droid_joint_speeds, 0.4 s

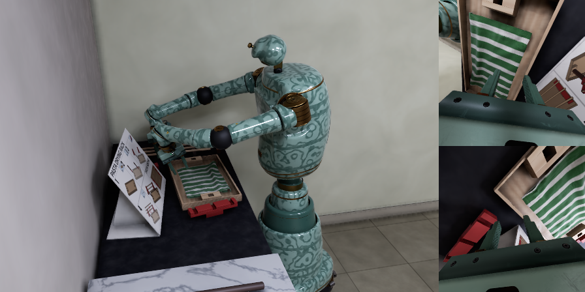R joints 80 21 -77 51 121 -104 -5, 596 -164 97, -14 22 -97, -89 39 22, 48. L joints 84 9 -83 53 133 -115 2, 533 53 123, -33 -14 -93, 93 13 -35, 48. Torso joints 318. Base. Camera 625 1781 1002, -14 -90 -41, -98 17 -3

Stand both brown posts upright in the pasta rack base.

[0.01, -0.03, 0.00, -0.05, 0.00, 0.00, -0.01, 0.56, -0.01, 0.01, 0.01, -0.02, 0.00, 0.00, -0.03, 0.56, 0.000, -0.166, -0.076, -0.404]
